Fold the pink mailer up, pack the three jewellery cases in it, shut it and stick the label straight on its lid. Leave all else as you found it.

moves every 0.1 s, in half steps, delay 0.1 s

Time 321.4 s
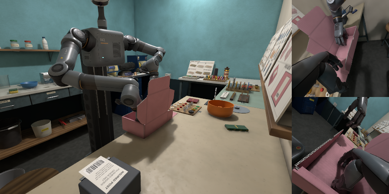C518 R496599409504600497559500580050t517513624i526579625m506580624r484580621e400530410 L511577475498599512483487598049t517486624i527421625m506420625r484420621e527504579

L502538582500534502500
Ri500502500 L503524548500522502500
L503508514
Rt500503500
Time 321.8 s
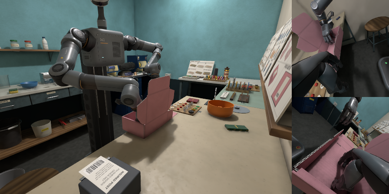C518 R497599410505600496560500580051t517512624i526578624m506580624r484580621e400530410 L510584493501599511507489599049t517486624i527421625m506420625r484420621e523495591

Ri500503501
hold
Rt500503500
R496524500i500503501 L504502494
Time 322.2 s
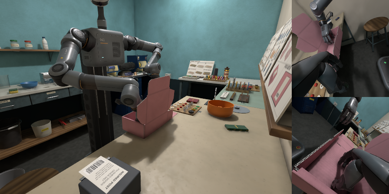C518 R496599409505600496560500580051t517512624i526579624m506580624r484580621e400530410 L510583493501599512508488599049t517486624i527421625m506420625r484420621e523495591

Rt499503500 L506504494
Rt499504500
hold
Ri500504500
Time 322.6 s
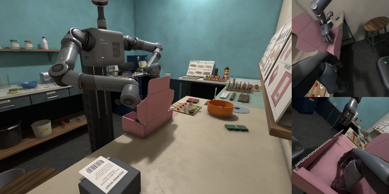C518 R496599409505600497560500580050t517513624i526579625m506580624r484580621e400530410 L511584492501599512508488599049t517486624i527421625m506420625r484420621e523495591

hold
Lt503499500i500497500m500499500
Lt525488500i501485499m500489501r500497500
Rt499504500 Lt548464489i504464492m500470501r499484501
Lt551442471i505449479m500448492r496457492
Ri500504501 L502502496t526431457i505454474m500445480r495445479
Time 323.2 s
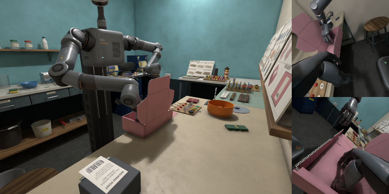C518 R496599409505600496560500580050t517513624i527579624m506580624r484580621e400530410 L511584492501599512508488599052t554467621i529396622m506400627r484410622e523495591

Lt491440459m500462481r495454475
Rt499505500 Lt482464475i501488489
Lt492490494i500499499m500492493r500495496
Lt496503505i499506506m500516511r501510508
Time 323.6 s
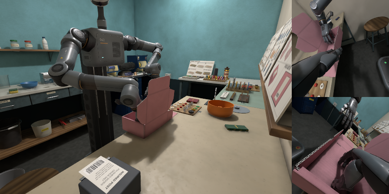C518 R496599409505600497560500580050t517513624i527580625m506580624r484580621e400530410 L510584492501599512508488599027t561399575i533359598m506353607r478357598e523496590

Lt494511513i498518516m500570517r505551523
Lt484516516i497523518m500604484r508593499
Lt478518514i497524516m500585448r507591459
Lt482512507m500540443r504554442
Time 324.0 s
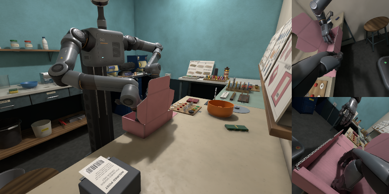C518 R496599409505600497560500580050t517513624i527580625m506580624r484580621e400530410 L511584492501599512508488599000t551411590i531378615m506441612r485431615e523496590

Ri500504500 Lt490507502r501515461
Lt496504502r500501487
Lt497502500i500501500m500500496r500500494
Li501489495r500499495
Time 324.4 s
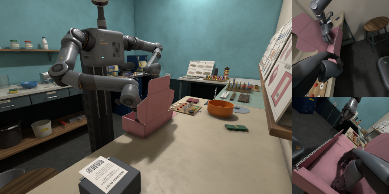C518 R496599409505600497560500580050t517513624i527580625m506580624r484580621e400530410 L511584492501599512508488599000t537422595i530390621m506460567r487463564e523496590

Li501487493
Li501488494
Li501492495
Li501492494
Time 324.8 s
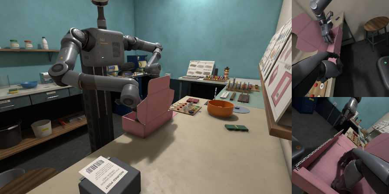C518 R496599409505600496560500580050t517513624i527580625m506580624r484580621e400530410 L511584492501599512508488599000t535422594i531376614m506459565r487462559e523496591

hold
Li501495496
Li501495496
Li501495496
Li501495496
Li501495495
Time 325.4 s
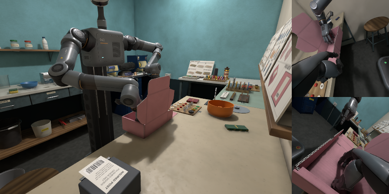C518 R496599409505600496560500580050t517513624i527580625m506580624r484580621e400530410 L511584492501599512508488599000t535422594i532370610m506459565r487462559e523496590

Li501495495
Li501495495
Rt499505499 L494514496502498500500
L477540488504496500500e501538484
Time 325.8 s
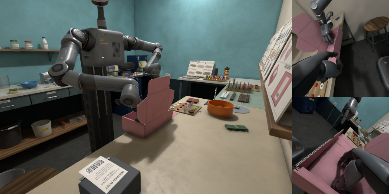C518 R496599409505600496560500580050t517514624i527580625m506580624r484580621e400530410 L510584492501599512507488599000t535422594i532366606m506459565r487462559e523496590

L471556484504496500500i501495495e500554476
L481558481502496500500e498554476
Rt500504500 L504546478i501495495
L525528482500500500500i501496495
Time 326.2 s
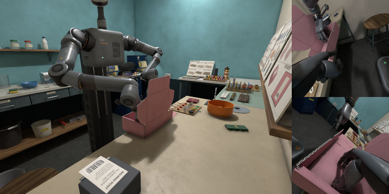C518 R496599409505600497560499580049t516514623i527580624m506580624r484580621e400531410 L505595489500599514504486599000t535422594i533361602m506459565r487462559e523505586

L541514485500504500500i501496495
L545504481500510500500i501496495
L546500475500516500500
Rt500503501i500504501 L544498471500518500500i501496495
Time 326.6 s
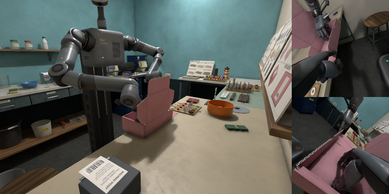C518 R496599409505600497560500580050t517514623i527580624m506580624r484580621e400531410 L514598485501599514510486599000t535422594i533358598m506459565r487462559e525506581

L540500469500520500500i501496495
L539498463500520500500i501496495
L535498458500520502500i501496495
L529498456500522502500i501496494
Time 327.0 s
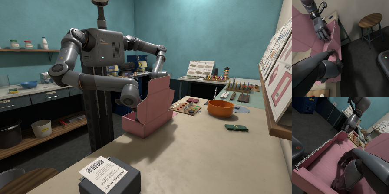C518 R496599409505600497560500580049t517514624i526579625m506580624r484580621e400531410 L522597478504599514525486596000t535422594i534355595m506459565r487462559e530501572

L523500454500522500500
L516500451502522500500i501496494
L510502449502522500500e506496438
L502504448500522500500i500496494e502502442
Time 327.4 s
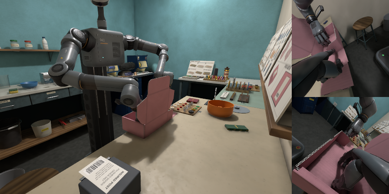C518 R496599409505600497560500580049t517514624i526579625m506580624r484580621e400530410 L526597469506599513542486590000t535422594i534353591m506459565r487462559e532500560

L493508451500522500500
L483514457500520500500i500499498
L477520464500518500500i500501502
Rt500502499i500505500 L470524472500518500500i499504506
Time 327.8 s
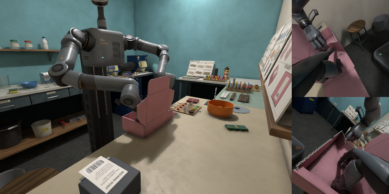C518 R496599409505600497560500580049t517514624i527580625m506580624r484580621e400530410 L523599459508599512556486582000t535422594i534351588m506459565r487462559e532502548

L465522483500516500500i499509512
L464514495i499510512
L474508502500504500500i499509510
L488504503
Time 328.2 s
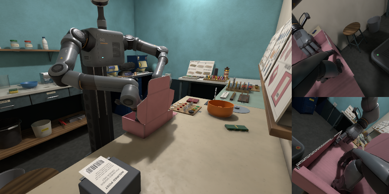C518 R496599409505600497559499580049t516514623i527580625m506580624r484580621e400530410 L516602456509599511562486577000t535422594i533360600m506459565r487462559e530505543

L504506504502500502500i500502501
Rt501502501 L526506502502498500500i500497496
L546502503502494498500i501495494
Rt501501501 L551502516502486500500i501492490
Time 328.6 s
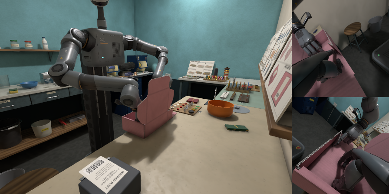C518 R496599409505600497559500581049t516514623i527580625m506580624r484580621e400530410 L518602456509599511561486578000t535422594i533360599m506459565r487462559e530506544

L544500529500480500500i501492489e508484531
L537496537500482500500i500497496
L535488541500482500500i500502503
L535482543498478500500i499504507
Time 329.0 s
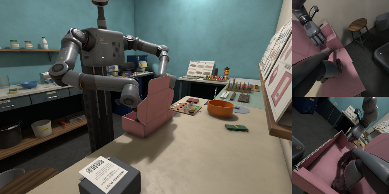C518 R496599409505600497559500581049t516514624i527580625m506580624r484580621e400530410 L527601464507599512549486586000t535422594i534353590m506459565r487462559e532503550

L531480538498474502500
Rt501500500 L526482530496468502500i500502503
L521484522494464502500i500501501
L517484517494464502500i500500499
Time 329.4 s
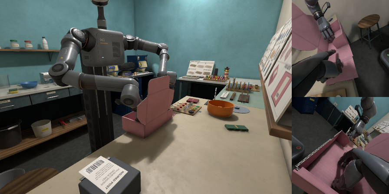C518 R496599409505600497559500581049t516514624i527580625m506580624r484580621e400530410 L533596472504599510529489595000t535422594i533357596m506459565r487462559e532498562

Rt502500501 L517484515494464502500i500500499
L517484515494464502500i500501500
L513490513496472502500
L508496505498486502500i500500501
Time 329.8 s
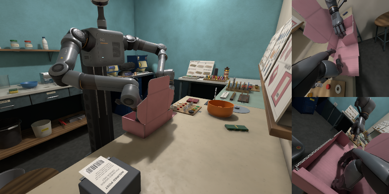C518 R496599409505600496559500581050t517514624i527580625m506580624r484580621e400530410 L536592476501600506503494600000t535422594i533358596m506459565r487462559e530499573

hold
L504504496
Rt502500500
L513502489500498500500
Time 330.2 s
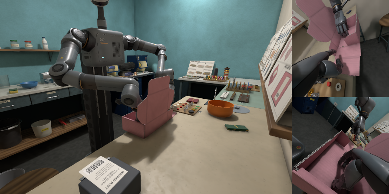C518 R496599409504600496559500581050t517514624i527580625m506580624r484580621e400530410 L536591476500600506499494600000t535422594i533357596m506459565r487462559e529499575

L536498469500492500500
L553494454500488500500
L558492450502486500500e511500455
Rt501500500 L547502455502494500500e509500453
